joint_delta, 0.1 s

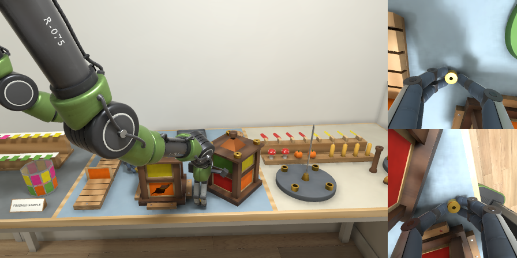R joints -4 12 53 25 -35 139, 536 -166 18, -8 -3 -100, -88 -47 8, 14, tips 0 -16 143, 12 16 146, -12 15 146. L joints -1 12 53 40 -44 110, 527 165 18, -4 2 -100, 68 -73 -4, 15, tips 0 16 145, 12 -16 146, -12 -15 146. Torso joints 843. Base. Camera -35 -636 624, 69 59 -42, 64 -77 -4

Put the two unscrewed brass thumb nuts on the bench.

R501499503502495495501t500499500i500502500m500502500 L500499501498502506501t500502500i500498500m500498500 B500500500
